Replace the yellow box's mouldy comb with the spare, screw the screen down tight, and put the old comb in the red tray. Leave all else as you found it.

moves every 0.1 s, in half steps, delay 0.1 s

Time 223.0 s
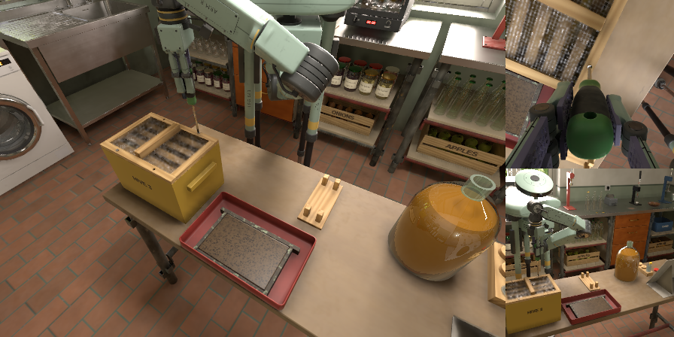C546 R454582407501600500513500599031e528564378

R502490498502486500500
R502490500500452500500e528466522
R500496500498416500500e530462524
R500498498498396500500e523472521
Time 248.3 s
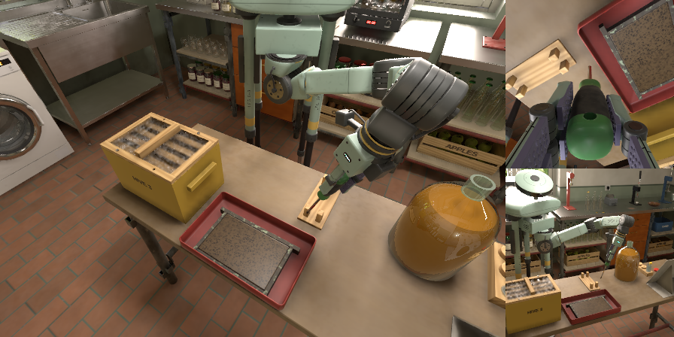C546 R542603332481595525411494455031e584576396

R562550440508486499500e466506468
R555562446508486499500e468522464
R547574453508486499500e469536462
R537580457506486498500e472542464
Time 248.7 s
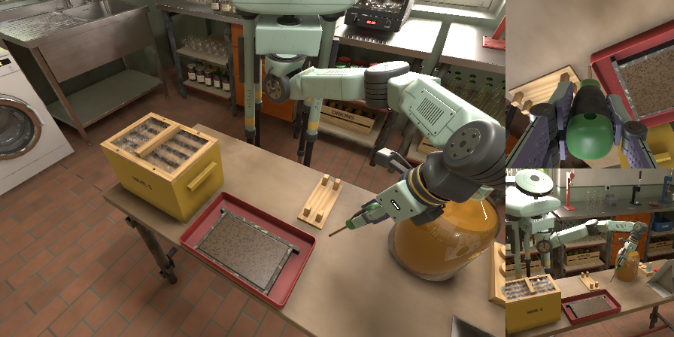C546 R556614319477593529417497445031e577578389

R528576466504490498500
R522568472502494498500
R518558475498496496500
R516548475494498494500
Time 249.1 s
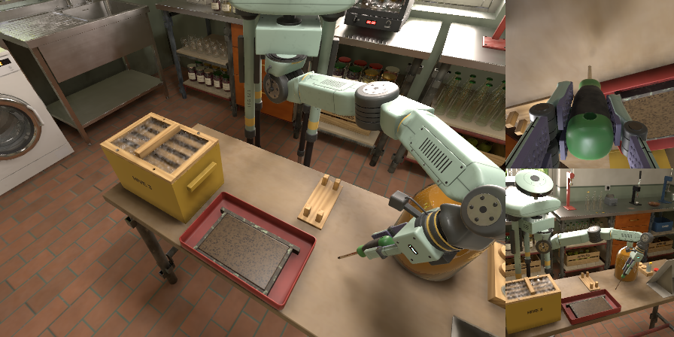C546 R564631312475592531421499438031e571588382

R522542468489500491500
R528548462487500487500
R527560458485500485500
R527558458483500485500
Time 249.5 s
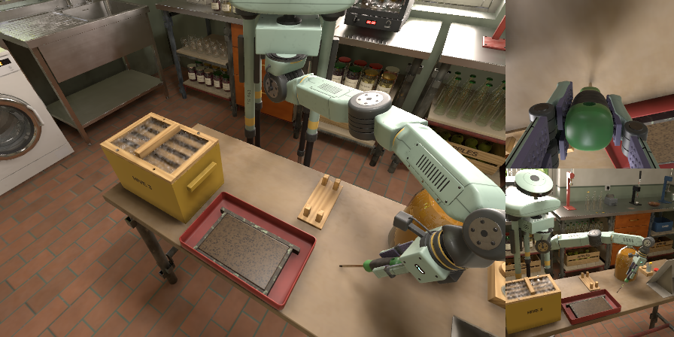C546 R570640306479595525422500438031e568592379

R526554464481500485500
R524556466481500485500
R518554473483500487500
R513554479485500489500
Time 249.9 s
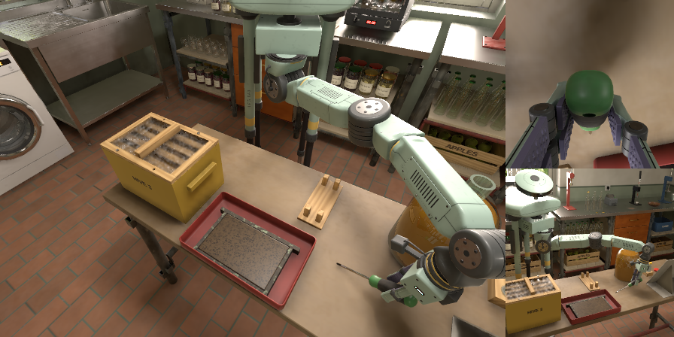C546 R574651299488598516422500438031e569597379

R509550485485500491500
R507546489487500491500
R507540491489500491500
R503534492489500491500
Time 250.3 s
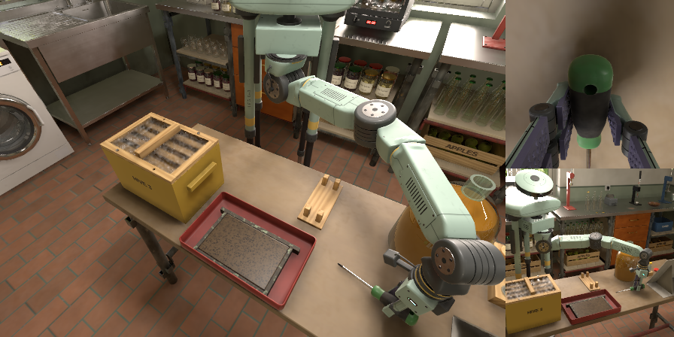C546 R577662295495600506422500437031e575599382

R504526494491500493500
R504516496
R502508498
R502502498496500498500
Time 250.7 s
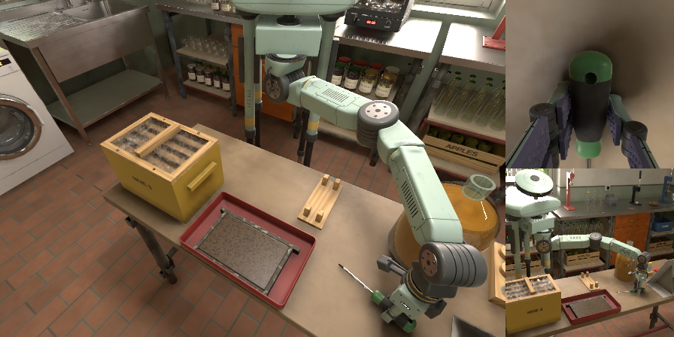C546 R578668294499600502422500437030e577601383

hold
R500500498
R500502498498500498521
hold
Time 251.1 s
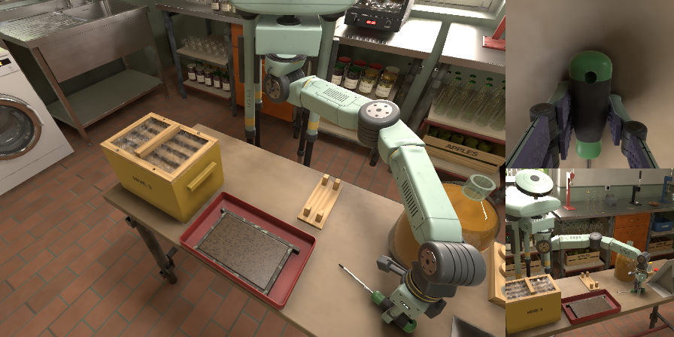C546 R578669294499600501422500437030e578601384

hold
hold
hold
hold
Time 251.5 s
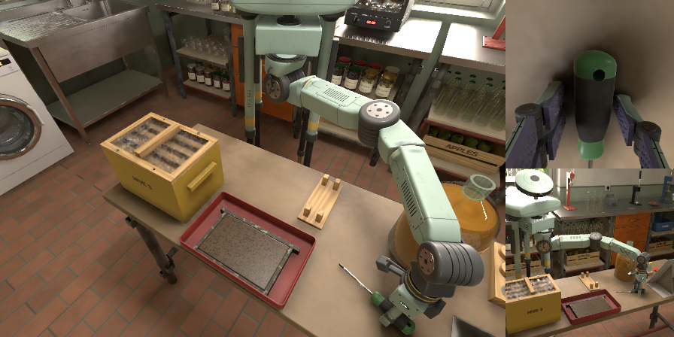C546 R578669294500600500422500437051e578601384

hold
hold
R500488500
R500474500
R500458500
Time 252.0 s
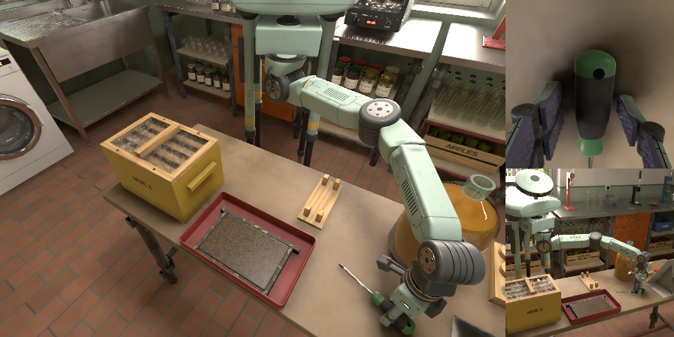C546 R578667294500600500422500437051e578600384

R500446500
R496452504
R491466511500500500529
R483456517
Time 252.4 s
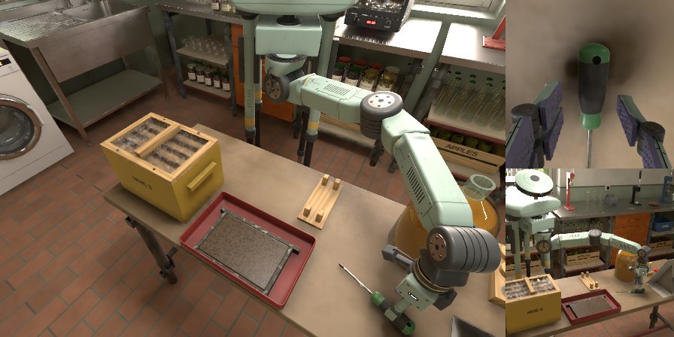C546 R578657294500600500422500437051e578595385

R477438524
R472422532e512442525
R464414536
R459414541
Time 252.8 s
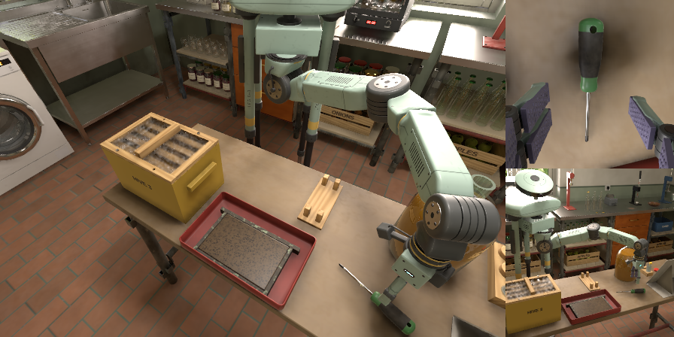C546 R572643300501600499422500437078e581586390

R451416543
R447420546
R443422550e508470524
R441422552e505474522
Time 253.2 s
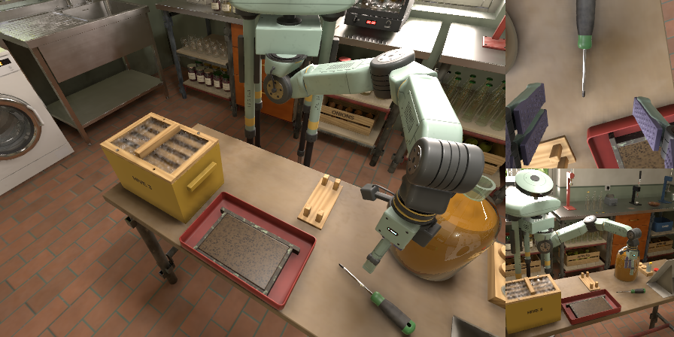C546 R561624310501600499422500437080e583574397

R443424550e503478518
R449430545e501486510
R456442537
R468458526
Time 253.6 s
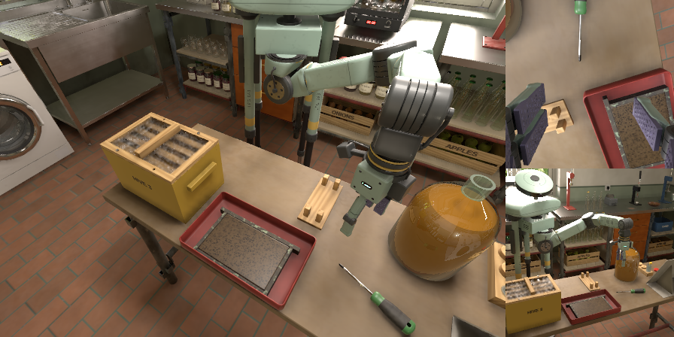C546 R551610319501600499422500437080e584569402

R479474517
R493488509
hold
hold
